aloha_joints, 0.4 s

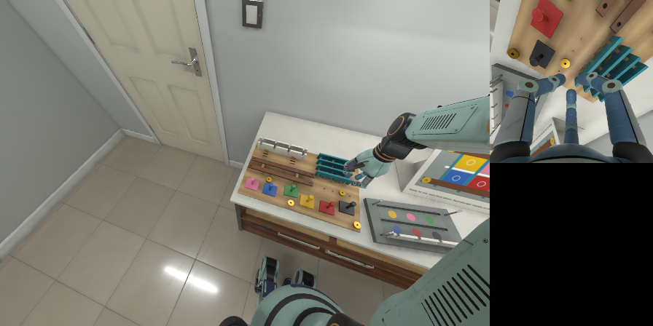R joints 8 19 107 3 46 -16, 441 -60 925, -1 1 -100, 99 11 -1, 22, tips 0 -19 147, 17 9 147, -16 9 147. Torso joints 239. Base. Head 19 58. Camera 40 233 1473, 51 18 -84, 33 -94 0
[0.138, 0.329, 1.867, 0.047, 0.795, -0.283, 0.15, 0.000, -0.019, 0.147, 0.017, 0.009, 0.147, -0.016, 0.009, 0.147, 0.239, 0.000, 0.000, 0.000, 0.337, 1.004]

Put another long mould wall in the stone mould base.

[-0.094, 0.412, 1.720, -0.008, 0.842, 0.024, 0.16, 0.000, -0.020, 0.146, 0.017, 0.009, 0.147, -0.017, 0.009, 0.147, 0.239, 0.000, 0.000, 0.000, 0.337, 1.004]
